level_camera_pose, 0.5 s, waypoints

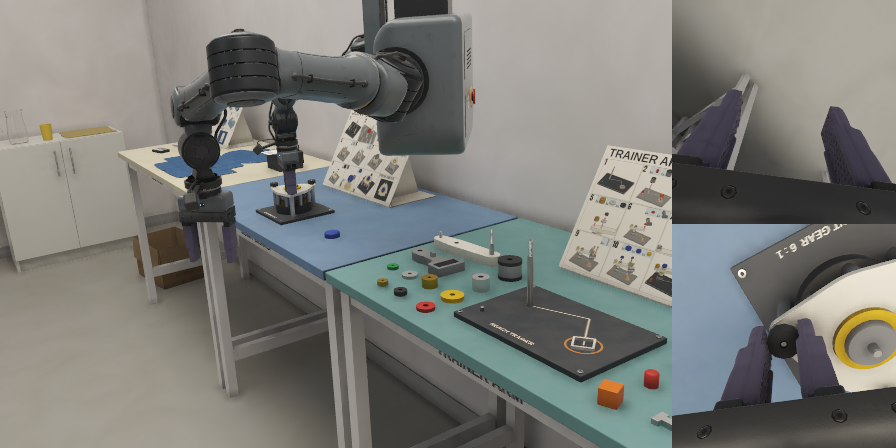R -176 504 2017, 0 100 0, -26 0 97, 24. L -270 429 1235, 0 100 0, -97 0 25, 67. Base. Camera 601, -2 30 95, 100 7 0
R456626754500600500474500597024 L433607559500600500403500525067 B500500500

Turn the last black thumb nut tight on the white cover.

R456626754500600500579500561000
